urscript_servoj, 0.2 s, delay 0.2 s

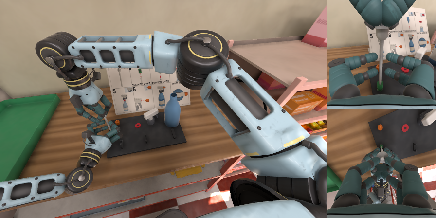R joints 111 1 -100 67 -68 89 4, 486 49 175, 2 0 -100, -50 -86 -1, 9, tips 19 -10 131, 19 15 131, -19 6 130, -19 -6 130. L joints 90 39 -130 120 -43 -63 -141, 516 29 95, 85 -53 0, -53 -85 0, 14, tips 19 15 109, 19 -15 109, -19 -15 109, -19 15 109. Torso joints 621. Head -25 45. Camera 121 -34 504, 64 -30 -71, -42 -91 0
servoj([1.9419, 0.0158, -1.7486, 1.1687, -1.1854, 1.5605, 0.0773]) # right
rq_move(235) # right
set_thumb([0.019, -0.010, 0.131]) # right
set_index([0.019, 0.015, 0.131]) # right
set_middle([-0.019, 0.006, 0.130]) # right
set_ring([-0.019, -0.006, 0.130]) # right
servoj([1.5779, 0.6769, -2.2732, 2.0982, -0.7500, -1.0929, -2.4625]) # left
rq_move(224) # left
set_thumb([0.019, 0.015, 0.109]) # left
set_index([0.019, -0.015, 0.109]) # left
set_middle([-0.019, -0.015, 0.109]) # left
set_ring([-0.019, 0.015, 0.109]) # left
set_torso([0.621])
set_head([-0.4349, 0.7876])

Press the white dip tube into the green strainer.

servoj([1.9428, 0.0186, -1.7420, 1.1675, -1.1776, 1.5669, 0.0756]) # right
rq_move(255) # right
set_thumb([0.019, 0.002, 0.126]) # right
set_index([0.019, -0.007, 0.123]) # right
set_middle([-0.019, -0.008, 0.123]) # right
set_ring([-0.019, 0.008, 0.123]) # right
servoj([1.5827, 0.6802, -2.2729, 2.1065, -0.7462, -1.0944, -2.4673]) # left
set_index([0.019, -0.014, 0.109]) # left
set_middle([-0.019, -0.014, 0.108]) # left
set_ring([-0.019, 0.014, 0.108]) # left
set_torso([0.620])
